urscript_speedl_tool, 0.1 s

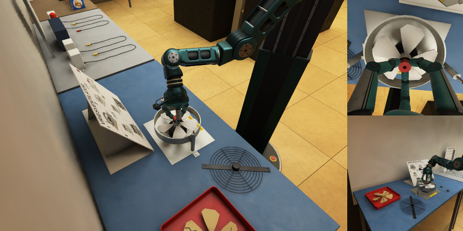R -10 618 581, 0 100 1, -17 -1 98, 23, tips 0 -21 152, 17 10 152, -17 10 153. Base. Camera 717, -3 72 69, 100 4 0

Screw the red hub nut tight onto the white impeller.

speedl(in_tool([0.003, 0.003, 0.000, 0.01, 0.03, 2.09]), a=5)
rq_move(240)
set_thumb([0.000, 0.000, 0.000])
set_index([-0.010, -0.005, -0.005])
set_middle([0.011, -0.005, -0.006])
set_base([0.000, 0.000, 0.00])
